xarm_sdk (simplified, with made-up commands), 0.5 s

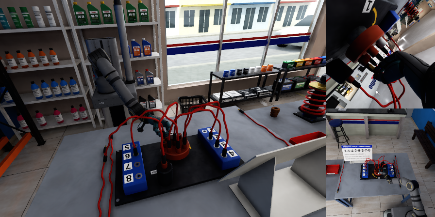R 653 255 130, 99 -8 -6, 8 100 -2, 10, tips 12 27 104, 17 50 105, 4 50 105. Base. Camera 1151 152 531, -86 18 -48, 24 97 -5
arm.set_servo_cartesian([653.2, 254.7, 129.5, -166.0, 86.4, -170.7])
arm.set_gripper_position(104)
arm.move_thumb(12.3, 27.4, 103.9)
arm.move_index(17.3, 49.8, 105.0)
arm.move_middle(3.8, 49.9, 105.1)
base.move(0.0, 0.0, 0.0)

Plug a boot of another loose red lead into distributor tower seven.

arm.set_servo_cartesian([653.4, 254.9, 118.4, -154.0, 87.4, -158.6])
arm.set_gripper_position(0)
arm.move_thumb(15.3, 50.4, 94.9)
arm.move_index(16.7, 35.4, 98.9)
arm.move_middle(4.2, 41.7, 101.2)
base.move(-0.1, 0.0, 0.0)
